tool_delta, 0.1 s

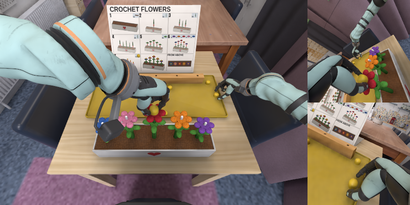R 293 499 407, -42 91 0, 0 0 100, 22, tips 13 15 105, 13 62 106, 5 37 62. L 0 279 180, 1 100 4, -86 3 -50, 8, tips 13 -25 104, 13 -54 105, 5 -38 54. Base. Head 0 40. Camera 1252, 0 81 58, 100 0 0

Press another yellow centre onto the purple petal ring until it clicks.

R500500505500500500496t500501500i500498500m500500501 L500500502500500500492t501495499i501506499m500500500
